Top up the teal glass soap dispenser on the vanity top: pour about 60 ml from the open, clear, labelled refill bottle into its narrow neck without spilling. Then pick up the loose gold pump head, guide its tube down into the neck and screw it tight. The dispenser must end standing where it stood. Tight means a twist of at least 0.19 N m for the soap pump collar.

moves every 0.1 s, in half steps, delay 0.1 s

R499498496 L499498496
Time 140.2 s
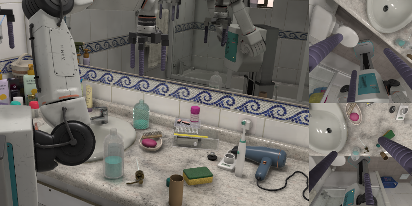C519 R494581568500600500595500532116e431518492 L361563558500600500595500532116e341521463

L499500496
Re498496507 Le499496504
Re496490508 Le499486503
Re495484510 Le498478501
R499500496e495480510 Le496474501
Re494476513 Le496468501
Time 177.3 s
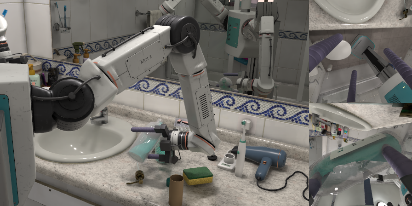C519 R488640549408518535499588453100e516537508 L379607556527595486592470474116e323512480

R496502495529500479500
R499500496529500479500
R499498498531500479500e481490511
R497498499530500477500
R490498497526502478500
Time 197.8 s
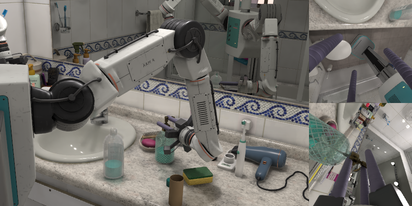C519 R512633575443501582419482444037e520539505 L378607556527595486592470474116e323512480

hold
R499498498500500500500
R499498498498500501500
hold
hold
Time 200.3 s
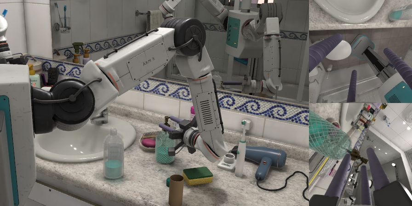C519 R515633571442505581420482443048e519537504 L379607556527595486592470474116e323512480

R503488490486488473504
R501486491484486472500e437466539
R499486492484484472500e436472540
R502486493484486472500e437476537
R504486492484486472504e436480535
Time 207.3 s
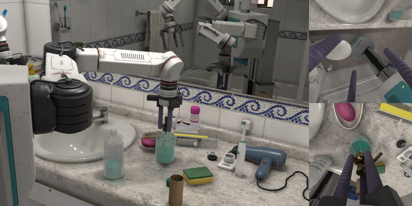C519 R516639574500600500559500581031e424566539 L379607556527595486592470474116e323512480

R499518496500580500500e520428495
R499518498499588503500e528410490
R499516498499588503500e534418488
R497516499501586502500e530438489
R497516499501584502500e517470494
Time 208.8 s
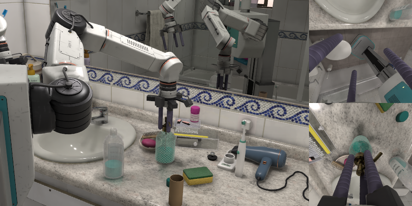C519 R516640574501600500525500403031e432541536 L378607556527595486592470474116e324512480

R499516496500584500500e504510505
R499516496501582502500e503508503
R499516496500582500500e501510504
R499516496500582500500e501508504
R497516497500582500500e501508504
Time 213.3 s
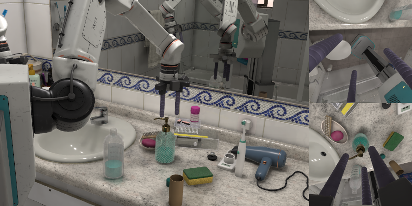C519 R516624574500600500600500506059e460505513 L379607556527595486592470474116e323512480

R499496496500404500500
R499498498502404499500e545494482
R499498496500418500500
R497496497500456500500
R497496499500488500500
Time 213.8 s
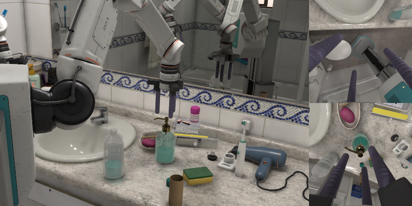C519 R516624574500600500559500580059e471502507 L379607556527595486592470474116e323512480

hold
R499498496
hold
hold
hold
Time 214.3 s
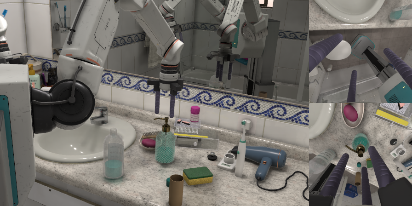C519 R516624574500600500555500584059e472502507 L378607556527595486592470474116e323512480

R499498496
hold
hold
R499506496
R499518496500500500497
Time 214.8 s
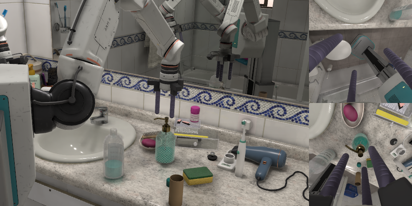C519 R516624574499600500555500583059e472502507 L379607556527595486592470474116e323512480

R499534496
R499546496
R499550496502500499497
R499546498502500499496
R499532498e504522522
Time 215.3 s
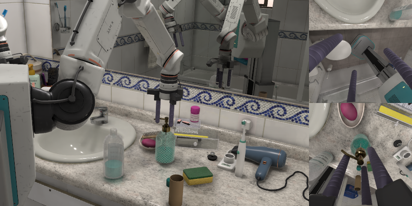C519 R516634574499600500555501583053e474506511 L379607556527595486592470474116e323512480

R499518496e500516517
R499506496
hold
hold
R499496498500500500466
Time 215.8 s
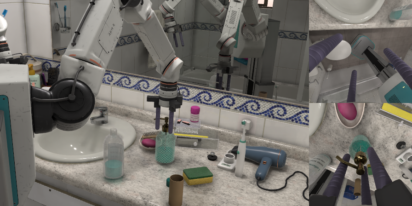C519 R516640574500600500555500584052e475509513 L379607556527595486592470474116e323512480

hold
hold
hold
R497498497502502499500
R497506497502514499500
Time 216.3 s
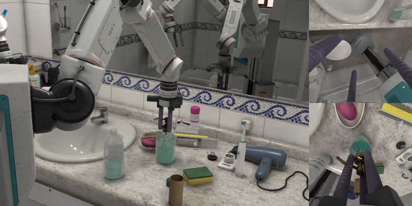C519 R516640574500600500555501584030e475509514 L379607556527595486592470474116e323512480

R499514498500526500500
R499520498500530500500
R499526498500530500500
R499526496500520500500
hold
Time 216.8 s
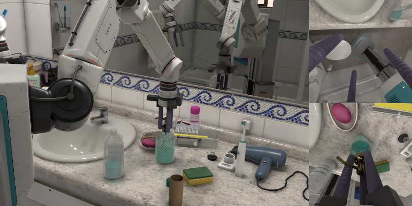C519 R516640574500600501571499570031e472510516 L378607556527595486592470474116e323512480

hold
hold
R501526496499502503500
R501532496499514503500
R501540496498532501500
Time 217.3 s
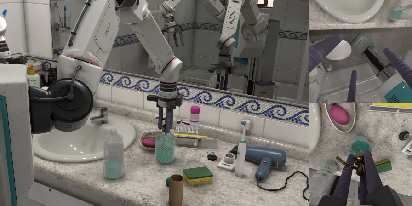C519 R516640574500600501574499568031e472510516 L378607556527595486592470474116e324512481

R498538494498560501500
R498532494498586501500e461530535
R500528494499598503500e458532536
R500528494499598503500
R500528494498596501500
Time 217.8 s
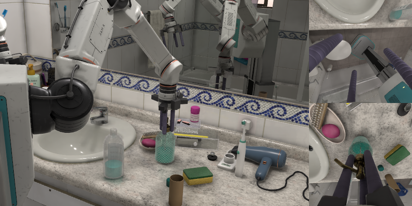C519 R516642574500600501599500513031e464513521 L378607556527595486592470474116e324513481

R500528494498594501500
R500528494499592503500
R500528494499590503500e473532526
R500528494499588503500e473532525
R498528494498588501500e475534524
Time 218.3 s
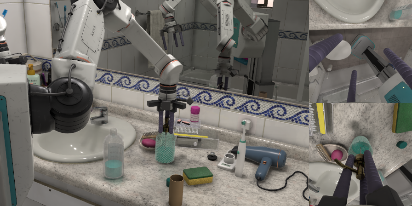C519 R516642574501600501580500439030e455518525 L378607556527595486592470474116e324512480

R498528494500588500500e471538525
R500528494501588502500e473538525
R500528494501586502500e480534522
R500528494500586500500e485530518
R498528494500586500500e486528515
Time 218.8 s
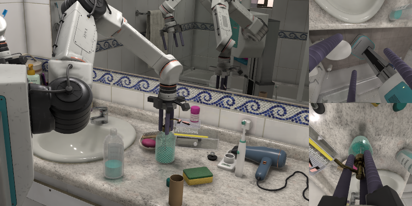C519 R516642574501600500503500400030e448524529 L378607556527595486592470474116e324512480

R498528494500586500500e488528515
R501528496500586500500e489530517
R501528496500586500500e489530517
R499528496500584500500e490528514
R499528496500584500500e490528514
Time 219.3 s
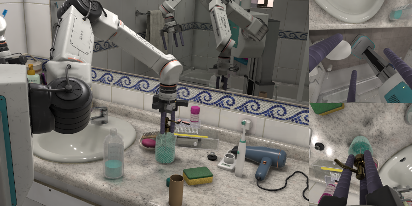C519 R516642574501600500436500423030e444527531 L378607556527595486592470474116e324512480

R500528494500586500500e492526513
R500530494500586500500e492526513
R499530496500578500500e494526513
R499530496498546501500e498522511
R501530496498516501500e501518508
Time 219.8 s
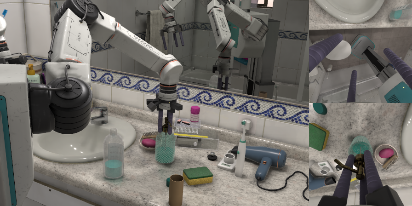C519 R516642574500600500400500497030e441530532 L378607556527595486592470474116e324512480

Re501516508
hold
hold
hold
hold
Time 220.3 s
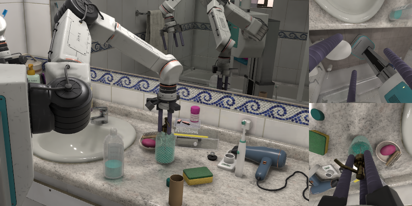C519 R516642574500600500400500503030e441530532 L378607556527595486592470474116e324512480

R500506494
R500486494500502500518
R501482496
R498482494
hold
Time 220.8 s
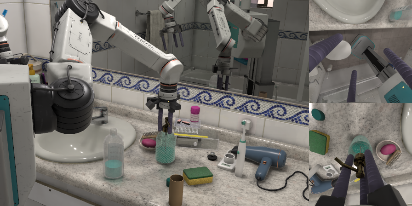C519 R516641574500600500400500504044e441529531 L379607557527595485592470474116e324512480

R496492495500500500508
R499474498e497500499
R500450500e493488492
R500430500e492474484
R499422496500494500500e501464478
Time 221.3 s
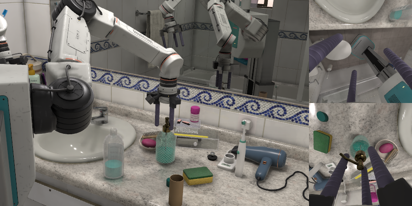C519 R516636573500600500400500504056e439526530 L378607556527595486592470474116e323512480

R498448494498460501500e527450469
R499482496498424501500e563440461
R499498498500410500500e573446459
R500500500502410499500
R499498498500412500500
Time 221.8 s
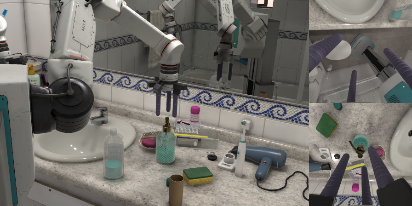C519 R516624573500600499409500458056e449511520 L379607556527595486592470474116e323512480

R497498497500410500500
R497496497500408500500
R499498496500408500500
R499498496500406500500
R499498496500404500500
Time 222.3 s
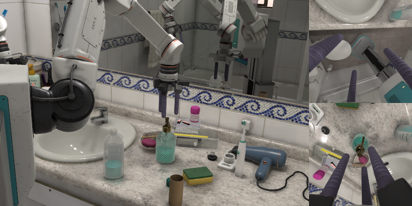C519 R516624574501600500473500404056e459506514 L378607556527595486592470474116e323512480

R499498498500404500500
R497498499500418500500
R499496498500456500500
R499496496
hold
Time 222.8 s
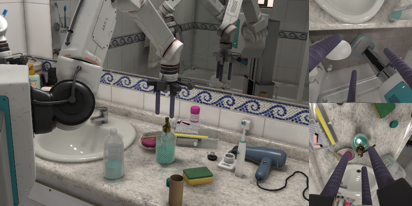C519 R516624574501600500546500411056e469502508 L379607556527595486592470474116e323512480

R497498497500500500500
hold
hold
R501508496
R499518496
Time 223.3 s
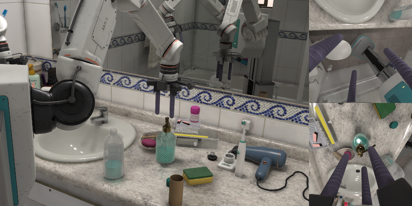C519 R516624574501600500547500412056e469502508 L379607556527595486592470474116e323512480

R499534496
R499546498502500499497
R499552498
R499546498
R499532496500500500497
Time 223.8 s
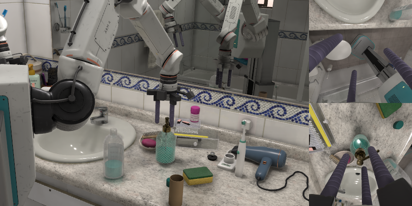C519 R516635574501600500547500412055e471507512 L379607556527595486592470474116e323512480

R497518497
R497506497
hold
hold
R499498498502500499466
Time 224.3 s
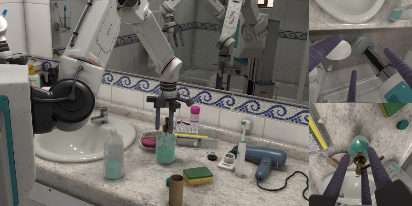C519 R516640573501600500547500412052e473509515 L379607556527595486592470474116e323512480

hold
hold
hold
R499498498500502500500
R499504498500514500500
